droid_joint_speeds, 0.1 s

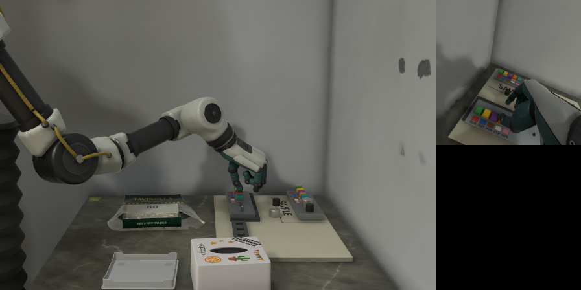R joints 26 10 80 -7 -66 53, 598 -338 57, 23 22 -95, 68 -73 0, 11, tips 17 28 124, 16 66 125, 6 43 74, -10 40 66, -21 39 60. Torso joints 345. Camera -384 -1154 411, 72 67 -19, 68 -73 1

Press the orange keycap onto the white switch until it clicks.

[0.00, -0.01, 0.01, -0.01, 0.00, 0.00, 0.87, -0.009, -0.005, -0.001, 0.000, 0.000, 0.000, 0.000, 0.000, 0.000, 0.000, 0.000, 0.000, 0.000, 0.000, 0.000, 0.001]
